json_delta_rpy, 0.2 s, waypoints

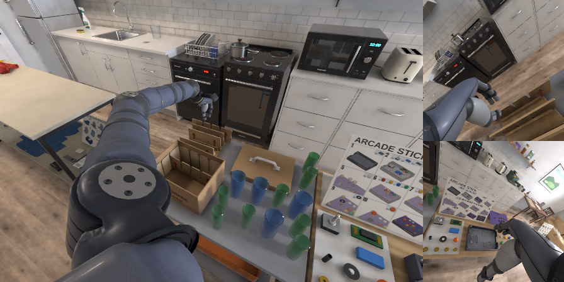R 450 -217 1270, 0 0 -100, 100 0 0, 96, tips 15 -12 123, 21 106 124, 4 106 125, -13 107 122, -28 104 102. L 533 717 946, 0 0 -100, -89 -46 0, 18, tips 15 -31 125, 24 -63 126, 6 -63 126, -10 -40 66, -21 -39 59. Base. Head 54 42. Camera 98 68 1474, 43 60 -67, 81 -58 0

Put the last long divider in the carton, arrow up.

{"right": {"position": {"x": 0.5, "y": -0.3, "z": -0.3}}, "left": {"position": {"x": 1.3, "y": 0.1, "z": -0.3}, "rotation": {"roll": 0.2, "pitch": 0.0, "yaw": 0.0}, "thumb": {"thumb_x": 0.0, "thumb_y": 0.2, "thumb_z": 0.0}, "ring": {"ring_x": 0.0, "ring_y": 0.7, "ring_z": -0.7}, "little": {"little_x": 0.4, "little_y": 0.0, "little_z": -0.7}}, "head": {"pan": -0.1, "tilt": 0.0}}
